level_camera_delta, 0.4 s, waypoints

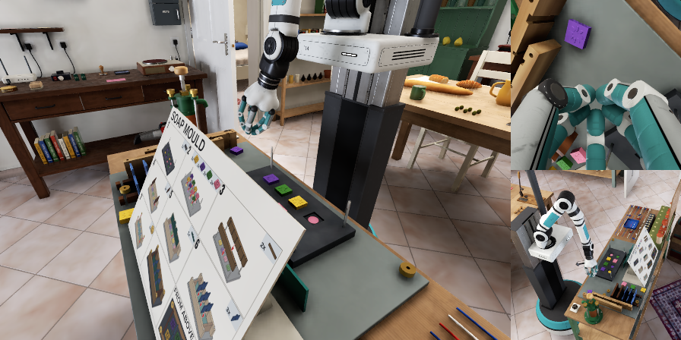R -15 306 758, -32 93 18, 23 25 -94, 12, tips 0 -14 147, 13 -4 146, 8 11 146, -8 11 147, -13 -4 146. Base. Camera 441, 0 52 86, 100 0 0

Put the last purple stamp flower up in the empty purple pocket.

R456552564490538517501t500500500i500500500m500500500r500500500l500500500 B500500500
